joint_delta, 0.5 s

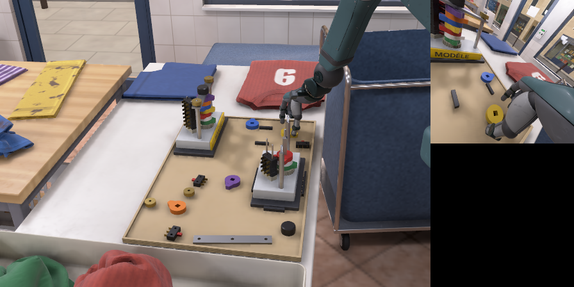R joints 85 49 110 -17 18, 134 -565 38, 19 -4 -98, -16 -99 1, 39, tips 15 10 124, 15 84 125, 6 44 74. Torso joints 695. Base. Camera 932 547 805, -38 -77 -52, -88 48 -5

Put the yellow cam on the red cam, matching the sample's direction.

R508534513422659501t500500500i500500500m500500500 B500500500
